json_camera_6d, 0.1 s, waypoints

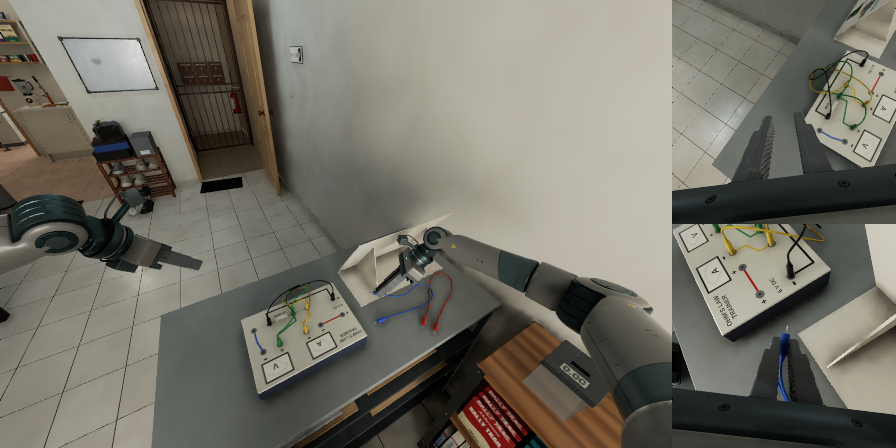R 149 227 807, -59 70 40, 17 -38 91, 11. L -357 93 585, 22 36 91, 92 22 -31, 28. Base. Camera 767, 0 -81 -59
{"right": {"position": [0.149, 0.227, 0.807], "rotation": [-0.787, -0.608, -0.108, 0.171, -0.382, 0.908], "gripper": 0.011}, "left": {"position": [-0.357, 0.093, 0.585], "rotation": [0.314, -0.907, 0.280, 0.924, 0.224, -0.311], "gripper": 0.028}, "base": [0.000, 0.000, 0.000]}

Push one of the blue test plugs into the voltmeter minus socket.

{"right": {"position": [0.137, 0.194, 0.776], "rotation": [-0.691, -0.712, 0.127, 0.370, -0.196, 0.908], "gripper": 0.000}, "left": {"position": [-0.357, 0.094, 0.585], "rotation": [0.312, -0.909, 0.278, 0.923, 0.220, -0.317], "gripper": 0.028}, "base": [0.000, 0.000, 0.000]}
